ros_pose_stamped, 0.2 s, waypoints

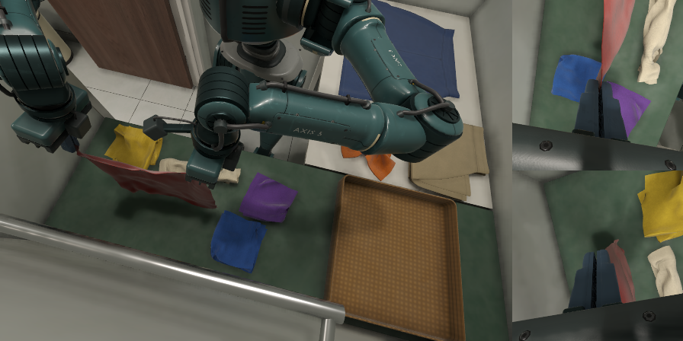R 553 -121 1095, 25 -28 -93, -95 -26 -18, 2. L 477 149 1094, 21 -15 -97, -95 -26 -17, 2. Base. Camera 575 290 1530, -33 -13 -93, -48 88 5
right_pose: {position: {x: 0.5530, y: -0.1215, z: 1.0947}, orientation: {x: 0.770, y: -0.609, z: 0.189, w: 0.032}}
right_gripper: {position: 0.0016}
left_pose: {position: {x: 0.4766, y: 0.1488, z: 1.0935}, orientation: {x: -0.782, y: 0.609, z: -0.131, w: 0.008}}
left_gripper: {position: 0.0016}
base: {forward: 0.0000, left: 0.0000, turn_left: 0.000}

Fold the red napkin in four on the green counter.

right_pose: {position: {x: 0.5530, y: -0.1214, z: 1.0947}, orientation: {x: 0.770, y: -0.609, z: 0.188, w: 0.032}}
right_gripper: {position: 0.0001}
left_pose: {position: {x: 0.4766, y: 0.1488, z: 1.0936}, orientation: {x: -0.782, y: 0.609, z: -0.131, w: 0.008}}
left_gripper: {position: 0.0004}
